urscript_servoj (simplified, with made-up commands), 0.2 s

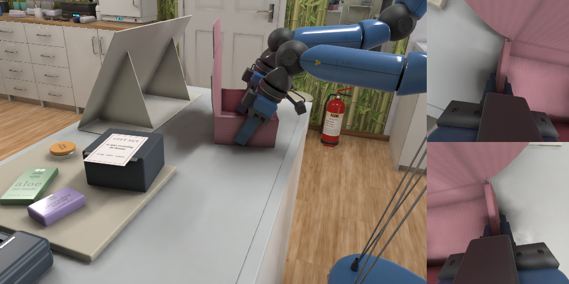R joints -21 19 67 -3 -60 8, 608 -26 20, 42 11 -90, 24 -97 0, 13. L joints -7 4 88 -10 -67 23, 552 192 24, 44 11 -89, 24 -97 0, 13. Torso joints 845. Base. Camera 378 936 381, 28 -85 -44, -94 -33 3
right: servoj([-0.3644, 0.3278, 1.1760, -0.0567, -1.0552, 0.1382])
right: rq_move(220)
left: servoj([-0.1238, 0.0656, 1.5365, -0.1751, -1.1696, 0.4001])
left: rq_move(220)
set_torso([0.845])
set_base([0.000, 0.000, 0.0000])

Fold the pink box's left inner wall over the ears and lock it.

right: servoj([-0.3642, 0.3249, 1.1408, -0.0584, -1.0008, 0.1405])
right: rq_move(245)
left: servoj([-0.1218, 0.0748, 1.5091, -0.1752, -1.1519, 0.4013])
left: rq_move(228)
set_torso([0.844])
set_base([0.000, 0.000, 0.0004])
